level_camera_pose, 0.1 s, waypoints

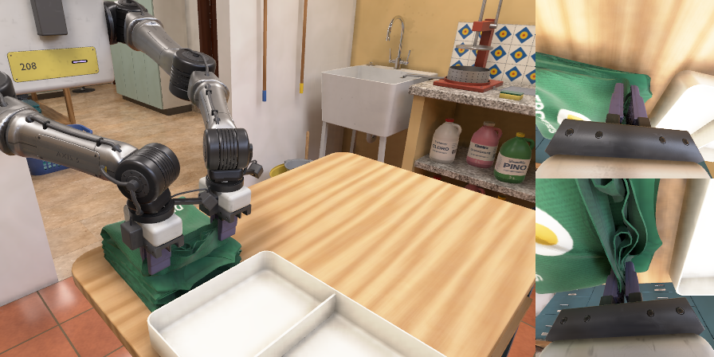R -186 411 549, -6 100 7, 72 9 -69, 7. L -81 412 655, -6 100 5, 71 8 -70, 9. Base. Camera 482, 1 42 91, 100 -1 0
R454603387494600507572509431007 L480603414494600505571508430009 B500500500

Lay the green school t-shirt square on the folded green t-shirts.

R454603387494600506571508430047 L480603414495600505571508430050 B500499500
